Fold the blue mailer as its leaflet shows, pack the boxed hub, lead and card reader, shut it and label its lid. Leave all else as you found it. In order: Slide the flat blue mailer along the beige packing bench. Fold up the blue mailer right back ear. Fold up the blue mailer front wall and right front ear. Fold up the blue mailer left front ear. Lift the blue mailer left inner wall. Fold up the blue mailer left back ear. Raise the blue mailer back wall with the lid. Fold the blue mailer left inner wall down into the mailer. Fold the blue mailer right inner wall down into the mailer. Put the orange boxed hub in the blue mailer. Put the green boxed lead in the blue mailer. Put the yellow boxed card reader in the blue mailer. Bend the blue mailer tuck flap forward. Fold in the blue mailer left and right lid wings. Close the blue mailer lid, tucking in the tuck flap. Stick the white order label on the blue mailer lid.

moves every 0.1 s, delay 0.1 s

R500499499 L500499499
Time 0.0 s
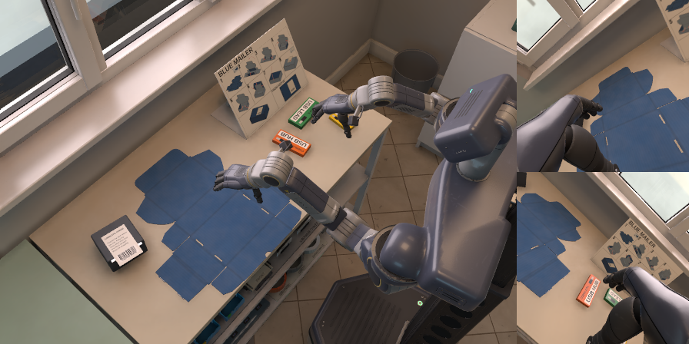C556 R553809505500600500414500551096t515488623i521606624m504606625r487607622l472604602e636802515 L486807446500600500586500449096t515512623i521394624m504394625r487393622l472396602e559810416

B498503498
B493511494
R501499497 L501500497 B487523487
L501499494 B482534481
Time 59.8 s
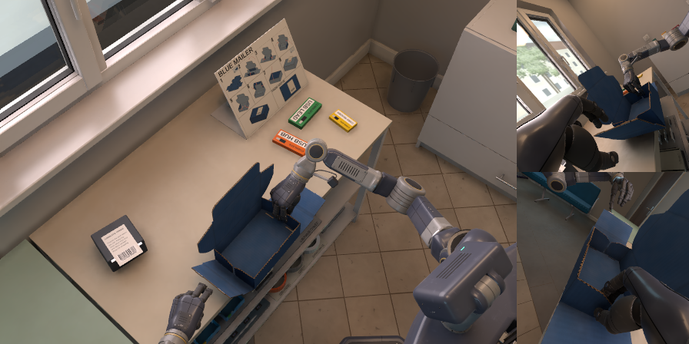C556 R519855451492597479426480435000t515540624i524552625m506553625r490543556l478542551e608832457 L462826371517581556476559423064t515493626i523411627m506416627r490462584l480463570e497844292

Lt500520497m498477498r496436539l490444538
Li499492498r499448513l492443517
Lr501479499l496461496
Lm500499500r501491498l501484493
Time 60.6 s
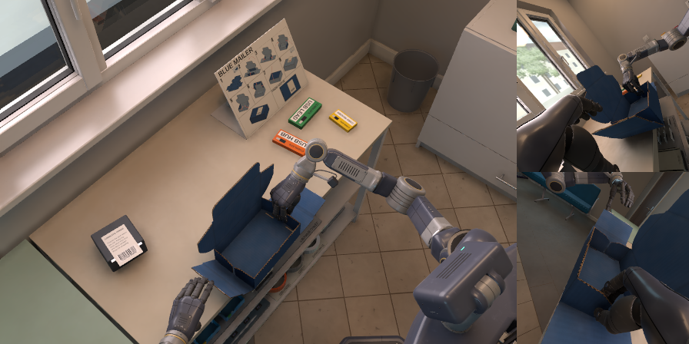C556 R519855451492597479427480435000t515540624i524552625m506553625r490543556l478542551e608832457 L462829371518580557476560424096t515511623i521396625m504395625r487396621l473401605e498845292

L499529502504503498500t500494502i500505501m500503500r500505500l499500500
L499529502504503498500t500481504i500511502m500506501
L500528504503503499500t500497500i500505500m500505500r500505500l499500500e507510503
L505520510504503499500m500504500r500503500
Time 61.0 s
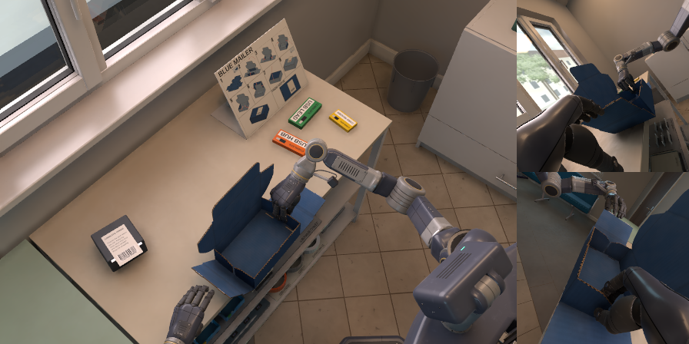C556 R519855451492597479427480435000t515540624i524552625m506553625r490543556l478542551e608832457 L462842372523576561474565429080t515498627i521406627m504401626r487401621l472404606e502852295

L509510517505504498500t500506498i500500499m500504500r500504500l500501501
L515502524505505498500t500500499r500503500
L519495529505506498500t500496500i500504500m500505500r500505500l500502501
L519492530505507498500
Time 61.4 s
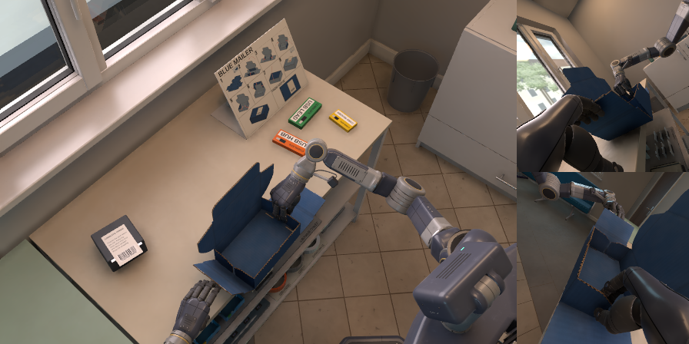C556 R519855451492597479426480435000t515540624i524552625m506553625r490543556l478542551e608832457 L467845380529570565471571436080t515501625i521407626m504406626r487406621l472406607e504855299

L518492529504507498500t500496500i500504500m500505500r500505500l500502501e496498514
L517492527503507498500t500496500i500504500l500503501
L516492525502507498500i500504500m500505500r500505500l500504501
L515494523501507499500t500497500i500503500l500504501
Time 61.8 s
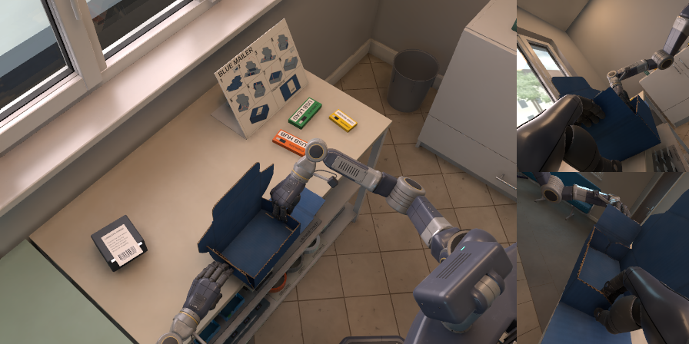C556 R519855451492597479427480435000t515540624i524552625m506553626r490543556l478542551e608832457 L475842393538566565466575444070t515496625i521412626m504412626r487412621l472409609e502855306

L515496523501506500500t500497500i500504500m500505500r500505500l500505500
L515500523500505500500t500497500r500503500
L515503522498504501500t500496500i500502500m500504500r500503500l500503500
L514506520496503503500
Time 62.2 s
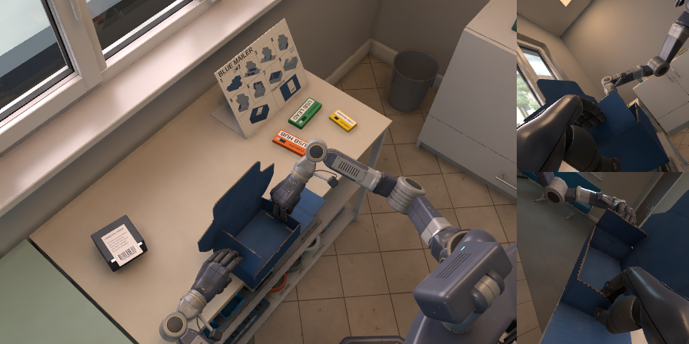C556 R519855451492597479426480435000t515540624i524552625m506553625r490543556l478542551e608832457 L481840402544565562462576447060t515493625i521420625m504417626r487417621l472415609e500853312

L512508516494502505500t500496500e495494505
L508508511492501506500t500499500i500501500
L504508507490500507500t500492500i500505500m500501500
L504509505490500508500t500487499i500508499m500504500r500504500l500503500
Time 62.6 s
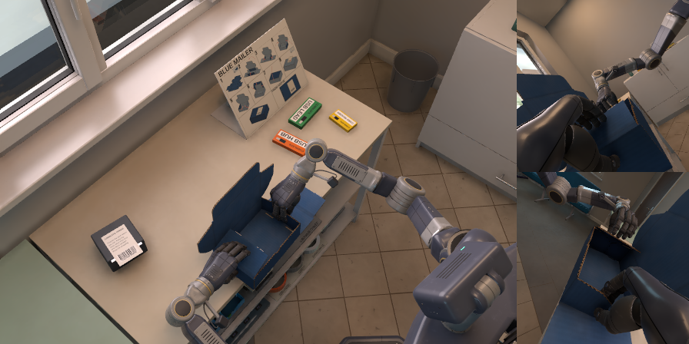C556 R518855451492597479427480435000t515540624i524552625m506554626r490543556l478542551e608832457 L485843408541574554455567441055t515490625i521419626m504420625r487418621l472416609e498851315

L504509504490500508500t500494500i500504500m500503500r500508500l500508500
L503507504493500505500
Lt500498500
Lt500499500i500499500m500501500
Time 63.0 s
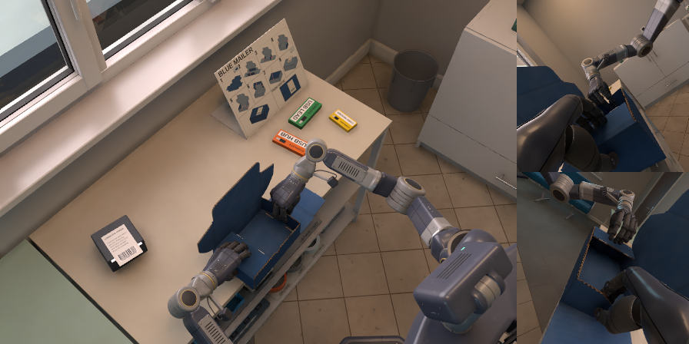C556 R518855451492597479427480435000t515540624i524552625m506554626r490543556l478542551e608832457 L486846408534583544450556434049t515486625i521424626m504421625r487425622l472424609e495847316

Lt500501500
Rt502517493i497491496m500490495 L502504502499500501500
Rt504529486i496485493m499484491r500499501 L502507503494500505500t500499500i500501500
Rt506537478i494480490m498480487 L502510505488500509500t500499500i500499500m500499500r500499500l500499500
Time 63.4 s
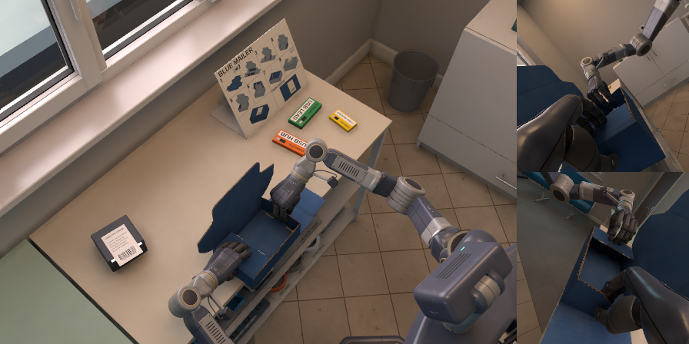C556 R518855451492597479427480435000t515541623i525552625m507553625r490543556l478542551e608832457 L486847409531586541448552432051t515488624i521423625m504422625r487426622l472424609e495846316

Rt506537478m497479487 L502511505486500510500t501500500m500498500r500498500l500498500
Rt506537478r500501500 L501511505486501511500t500497500m500500501r500495500l500495500e489481505
L500512503487500510500i500501500r501500500l500498500
L499512501489500508500t500491500i500505500m500502500r500501500l501503500
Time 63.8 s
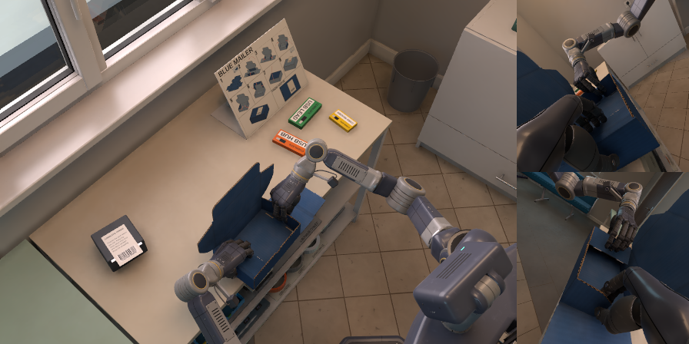C556 R519855451492597479426480435000t515542623i525552625m507554625r490543556l478542551e608832457 L486850410519595525442531425052t515488624i521421625m504420626r488422622l472420609e491841318

L499512500492500506500m500502499r500501500
L499512500493500505500t500493499i500506499m500504499r500501500l500504500
L500511499494500505500t500494499i500506499r500501500l500503500
R501510500 L500510499495500504500t500494499m500503500l500503500
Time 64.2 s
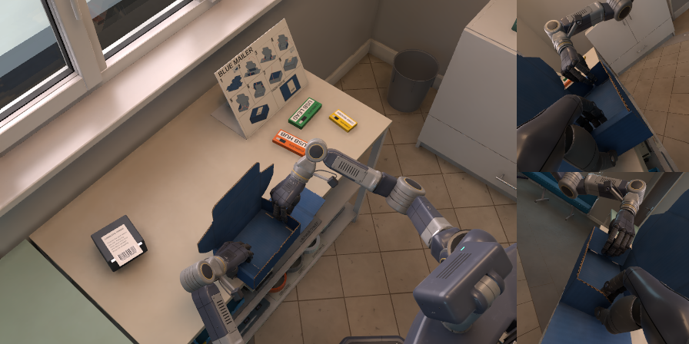C556 R519855451492597479427480435000t515542623i525552625m507554625r490543556l478542551e608832457 L485855409510599513440517422042t515482624i521426625m504423625r488424622l472425609e490837319

R501509500 L499509499495500504500t500493499i500505500m500502500r500501500
R500507500500500499500 L499508499495500504500t501492499i500505500m500502500r500501500l500502500
R500505500 L500507499495500504500t501492499i500506500m500503500l500502500
R499504501500500500500 L500505499495500503500t500491499i500506499m500503500r500502500l500503500
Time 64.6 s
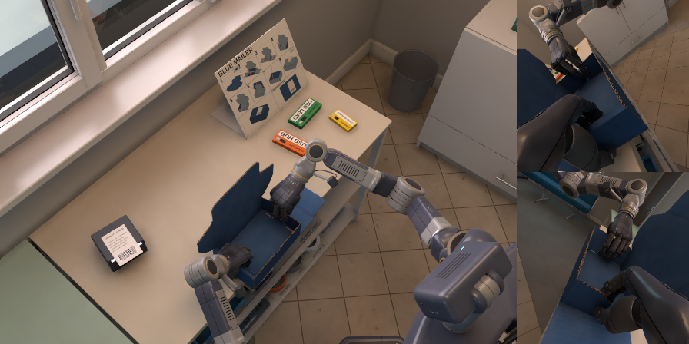C556 R518855451492597479427480435000t515542623i525552625m507554625r490543556l478542551e608832457 L484858408503600505439506421033t515477623i521431625m504427625r488425622l472428609e489835320

L500503499t500490499i500506499m500504500l500503500
L500502499500500500500t501489498i500506499m500504499l500503500
R501504500 L499501498502500499500t501489498i500506499m500504500r500502500l500503500
L499500498503500498500t501488497i500507498m500504499l500503500
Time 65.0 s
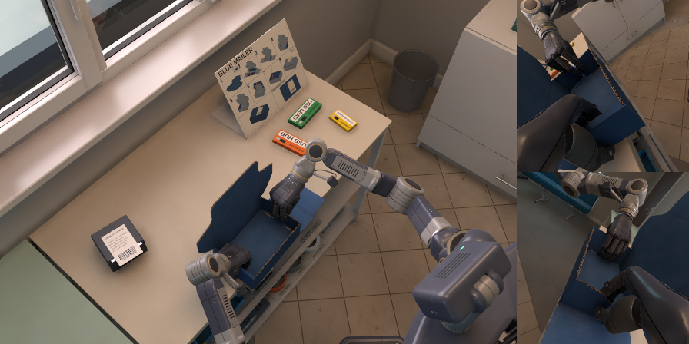C556 R518855452492597479427480435000t515542623i525552625m507554626r490543556l478542551e608832457 L484859408502600504439504421023t515471623i521435624m504432624r488427622l472432609e489835320

L500499498503500497500t501488497i500508498r500502500l500503500
L500498498503500497500t500487496i500508498m500503499r500502500
L499498499503500497500t501487497m500503500r500502500l500502500
L499499499503500498500t501487496i499506499m500503500r500503499l500502500
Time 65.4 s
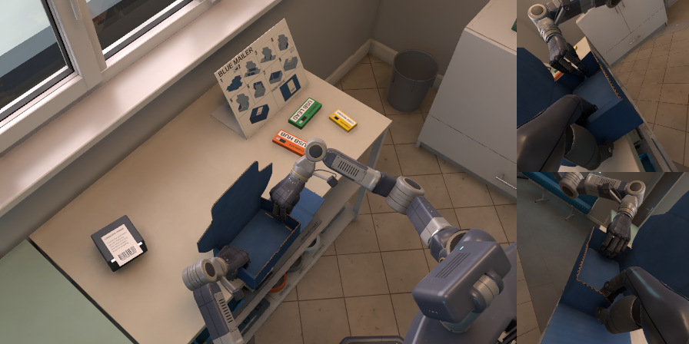C556 R518855452492597479427480435000t515541623i525552625m507554626r490543556l478542551e608832457 L483859407506600507439509421013t515466622i521441623m504436623r488430621l472435609e489837319

L500500499503500498500t501486496i499506499m500503500l500502500
L501500499503500498500t501486495i499508498m500504499r500502500l500503500
L500500499503500498500t501486495i500508497m500504499
L500499499502500498500t502485495i500509497m500504500r500501500l500503500
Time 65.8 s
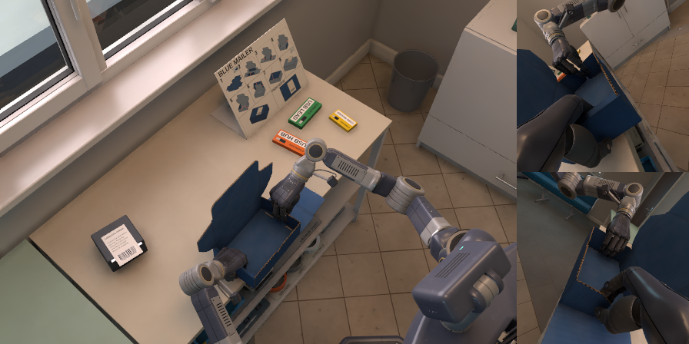C556 R518855452492597479427480435000t515541623i525552625m507554626r490543556l478542551e608832457 L483859406508599511439513422007t515463622i520443623m504440623r488432621l472438609e490838318

Lt502484495i500510497m500503500r500502500
L501500500501500499500t502482493i499512496m500504499r500502500l500502500
L501500500t502480492i499514495m500505498r500502500l501503500
L501500500500500500500t502479491i499515494m500506498r500503499l501503499
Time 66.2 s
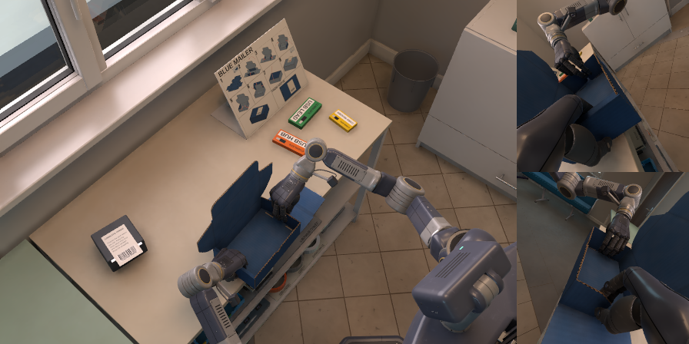C556 R518855452492597479427480435000t515541623i525552625m507554626r490543556l478542551e608832457 L483859406509599512440515422005t515462622i520443624m504442623r488434621l472440610e490839317

L501501501497500503500t502478491i500516494l501503499
L501503501493500505500t503476489i500516493m500507497r500502500
L502505501492500506500t503474489i499517493e495488506
L502506501492500506500t503474488m500507497r500502500
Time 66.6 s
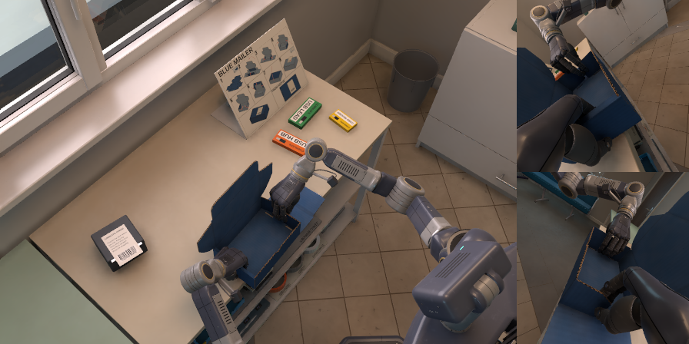C556 R518855452492597479427480435000t515541623i525552625m507554626r490543556l478542551e608832457 L483859406504600505439506421004t515462623i521444624m504443623r488437621l472442609e489835319

L501506501495500504500t503472487i499518492r500502500
hold
Lt504470485i500518492m501507497r500502500
hold
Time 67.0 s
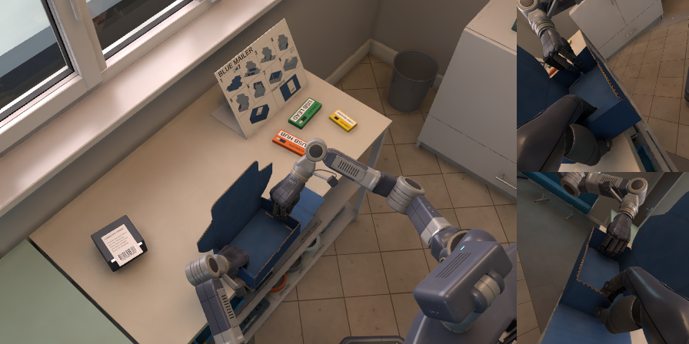C556 R518855452492597479427480435000t515541623i525552625m507554626r490543556l478542551e608832457 L483859406500600501439501421004t515462623i521444624m504443623r488439621l473443609e488834320

Lt504468484i499519492m501508497r500503499l500501500
hold
Rt506534480i494482491m497480488 Lt504469484i501517492
R500503500t505529485i495485493m498483490 Lt503474488i501514494m500506497
R499502501t504525488i496487494m498485491 L500504500t502478491i499511495m500505498r500500501
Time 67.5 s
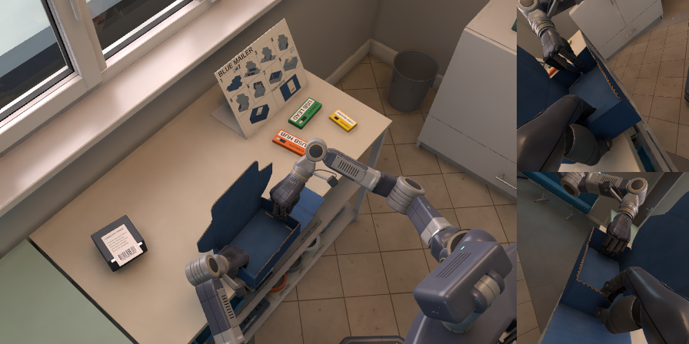C556 R518855452492597479427480435000t515542623i524552625m507554626r490543556l478542551e608832457 L483859406500600501439501421003t515462623i521444625m505444623r488442620l473443609e488834320

R499502501t503522490i495489495m499486492 L500503500t500481492i497510496m500504498r500499501
Rt501520491m501489494 L500502500500500500500t500483494
R504502498500501500500t499515493i495485494m501501501 L501502499500501500500t500485494i499510496m500504498r500501500
R508502493500503500500t497514494m500503502 L502502498500503500500t500486495i500509497
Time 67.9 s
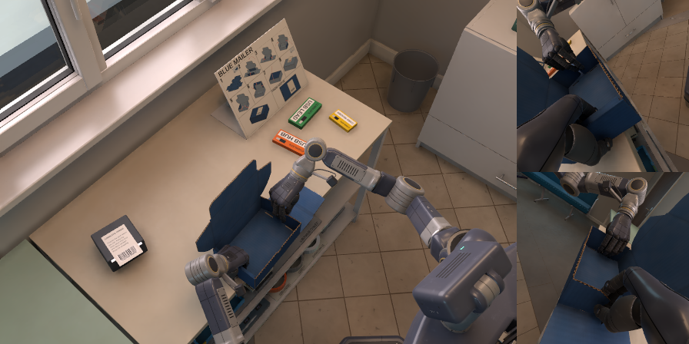C556 R518854452492597479426480435000t519544622i524555626m507545621r490543556l478542551e608832457 L483859407500600501439501421004t515463623i521444624m504443623r488441621l473443609e488833320

R509502492500503499500t497513495m499503503 L503502497500503500500t500487496m500503499
R508502493499502499500t496512495 L503502496500503500500i500508497
R505502495t496511495i494486494 Lt500488496
Ri494485494e504500501
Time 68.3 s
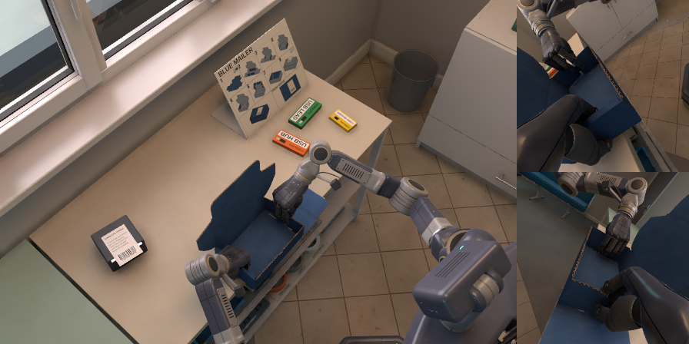C556 R520854450491597479424480438000t518545622i526555626m506547623r490543556l478542551e611834457 L484859406500600501435501424005t515463623i521444625m504443624r488442621l472443609e488834320

R502502499500500500500
hold
Rt496510495i496484493m501503501 Lt500489496m500504498
Rt496510496m501503502 Lt501486495i499509497m500505498
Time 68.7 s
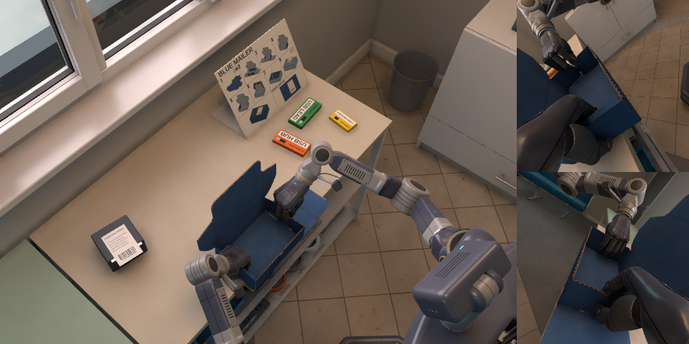C556 R520854450490597479424479439000t517545622i524556626m506547623r490543556l478542551e612834457 L484859406500600501435501424004t515463623i521444625m504443623r488442621l472443609e488834320

Ri497485494m501504502 Lt501480492i499512495m500506497r500501500
L500502499t501484494i499510497m500505498
Rt495510495 L500502499499499500500t500495498i500503499m500502499
Lt500501500i501499500m500499500r500499500l500499500
L499502499500499501500t500502500i501498500m500498500r500497500l500498500
Rt495509496i495484493m501505503 Lt501500500i501500500m500499500r500499500l500499500
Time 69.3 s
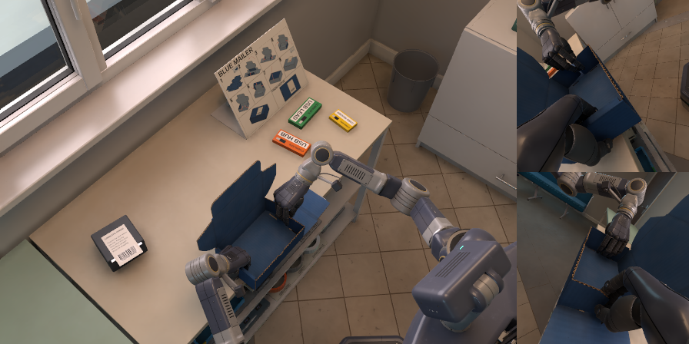C556 R520854450490597479424479439000t517545622i525556626m506547623r490543556l478542551e612834457 L484859406500600500436500423007t515464623i521443625m504442623r488442621l472443609e488833320

Rt495508497i496486495m500498499 L500501500t500501500i500499500m500499500r500498500l500498500
L501497500t500504500i500496500m500496500r500496500l500496500
L500477500499499500500i499495500
L500456499t500503500i499496499m501497500r500497500l500496500
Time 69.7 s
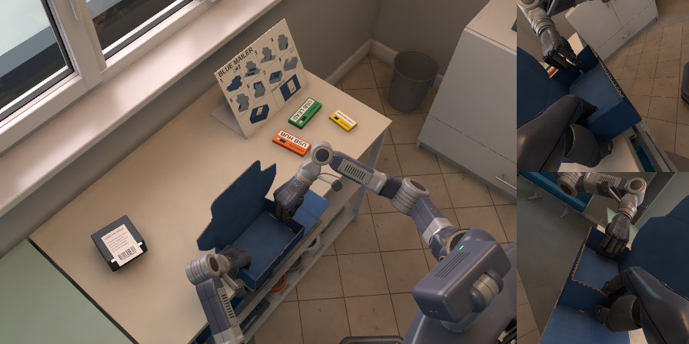C556 R520854450490597479424479439000t516544623i526555627m506546622r490543556l478542551e612834457 L484858406500600500436500423014t515467623i521438625m504438624r488438621l473439609e488834320

L499451496500500500500t500503501i499497500m501497501r500498500l500494500e491471505
L497459494i500497500m501497501r500498500
L494481492t500502501m500498501
Rt495510496m500498499 L494501492i501500500m500500501
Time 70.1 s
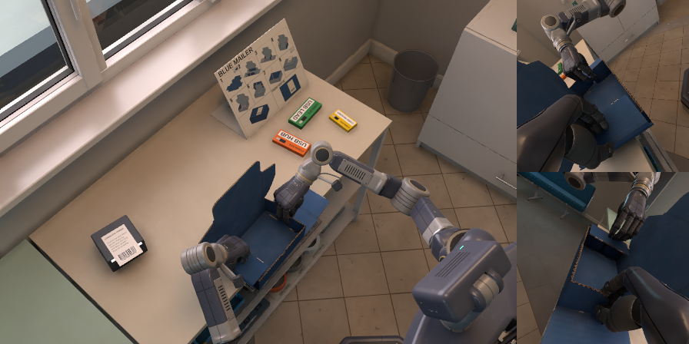C556 R521854450491597479424479439000t516544623i526554626m506546622r490543556l478542551e612834457 L482839404500600500437500423022t515471624i521434625m505434625r488435621l473433609e485823322

L496509494
L499509498
L501508500m499500500
L500511499t501501500
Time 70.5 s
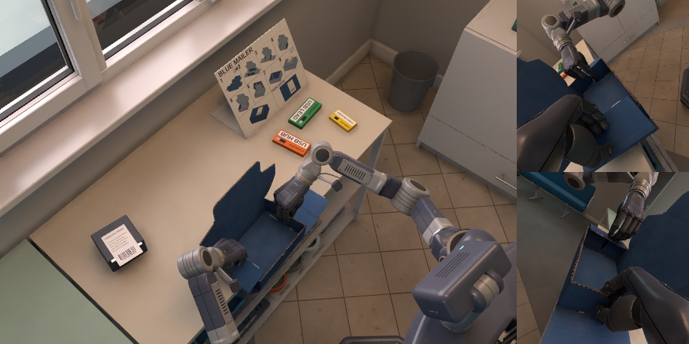C556 R521854450491597479424479439000t516544623i526554626m506545622r490543556l478542551e612834457 L481841403500600501437501423021t514471625i521435625m504435625r488434621l473432609e485824320

L500511499i500499501
R501503499 Li500498502
Lm500497501
Li500497502
Li500496502m500497501
Li500495502
L499511498t500502499i500492502m500494501r500497501l500497500
L500509496500499500500i500491502m500494501
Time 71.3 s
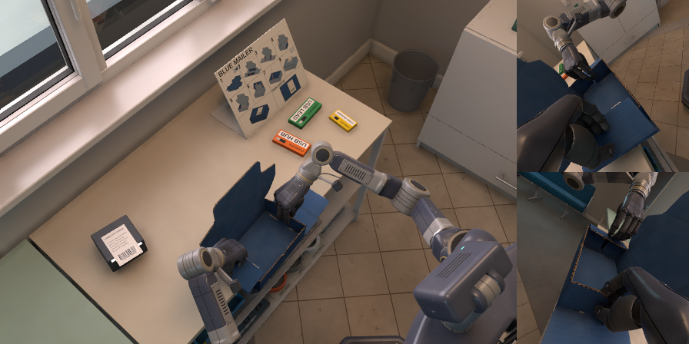C556 R521854450490597479424479439000t516544623i526554626m506545622r490543556l478542551e612834457 L481842403501600502437502423021t515472625i521437625m504435625r488434621l473432609e485825320

Rt494510496 L501507494502498499500t500503500i500489502m500492501r500496500l500496500
L502504493502498498500t500504501i500487502m500492502r500496500l500496500
L504502493502499497500t500505500i501486501m500493501r500496500l500496500
L504501494504499497500t500505500i501486500m500493500r500496500l500496500
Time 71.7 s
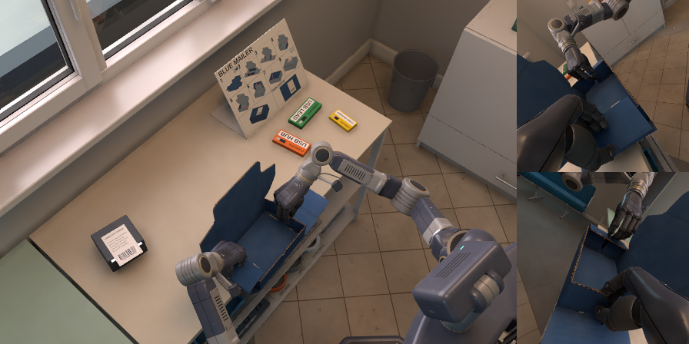C556 R520854449490597479424479439000t516544623i526554626m506545622r490543556l478542551e612834457 L481841401504600505439507421034t515476625i520429626m504427626r488429622l473427609e486828317

L503500495505499497500t500503500i501491500m501496500
R502502500500500499500 L501500496505499496500t500504500i501493499m501495499r500496500l500496500
L499502496506500495500t500506500i500500499m500498499r500494500l500494500
L498503496507500495500i500503500m500499500
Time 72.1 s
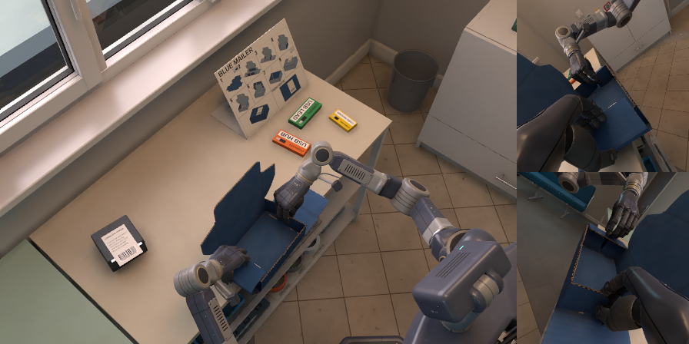C556 R521854450491597479424480439000t516544623i526554626m506545622r490543556l478542551e612834457 L482842399510599513441516421048t515481624i521416626m505420625r488424622l473422609e488833313

R501503499 L498503496507500495500t500506500i500502500m500498500r500494500l500495500
L498503497507500495500m500498500
L498503497507500494500t500504500i500498500m500497500r500496500l500496500e505510494
L498504497507500494500t500503500i500497500l500497500
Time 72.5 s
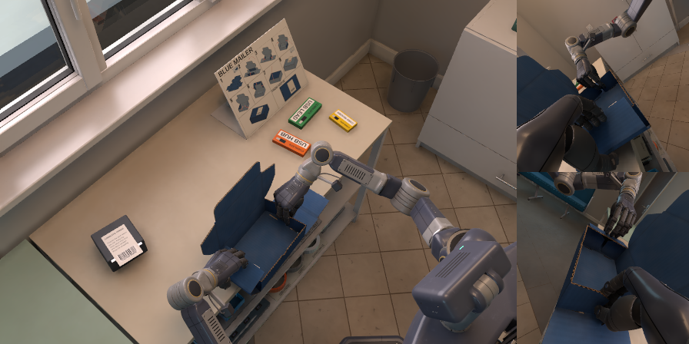C556 R521854450491597479424480439000t516544623i526554626m506545622r490543556l478542551e612834457 L481843398517596523442528423054t515487624i521419625m504418625r488418622l473417609e490837312

L498505497508500494500
L499506497511500492500r500499500
L499506498513500490500
L500507499513500490500
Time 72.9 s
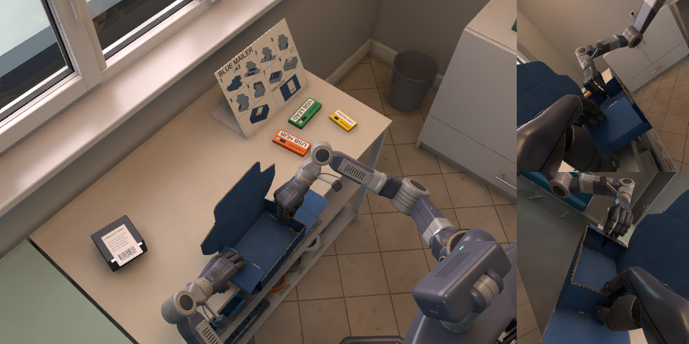C556 R521854450491597479424480439000t516544623i526554626m506545622r490543556l478542551e612834457 L481845397528588538447547430059t515490624i521416625m504416625r488416622l473413609e495846309

L502506501511500491500i500501500r500501500l500501500
L505503506t500499500
L509501510l500501500
L510500511499500502500t500494500i500502500m500502500
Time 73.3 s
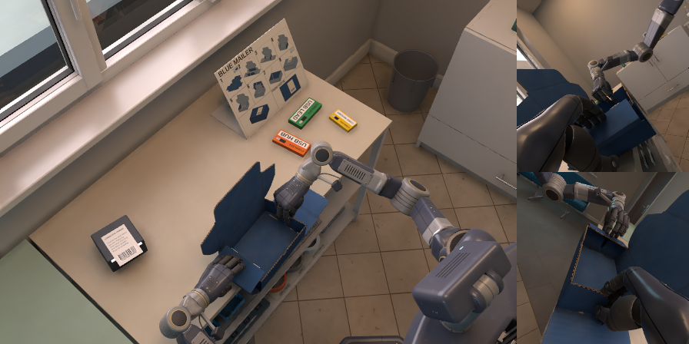C556 R521854449491597479424480439000t516544623i526554626m506545622r490543556l478542551e612834457 L482847399537579548452561436059t515490624i521417625m504416625r488416622l473414609e498851310

L510499511498500502500t500499500i500501500m499500500r500503500l500503500e498497503
L510499512498500502500t500496500i500502500m500501500r500505500l500505500e497496504
L510499511498500501500t501500500i500501500r500503500l500502500
L510500511498500501500t501500500m500502500r500499500l500498500
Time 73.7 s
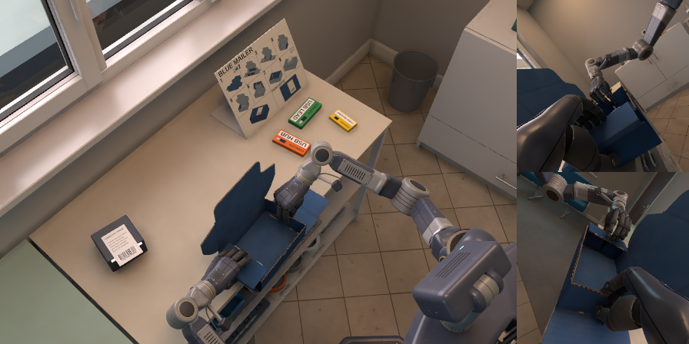C556 R521854449491597479424480439000t516544623i526554626m506545622r490543556l478542551e612834457 L486847404535582546451558435055t515487624i521418625m504417625r488420622l473419609e497850312

L509500511t500501500
L506500507499500501500
hold
Lt500499500
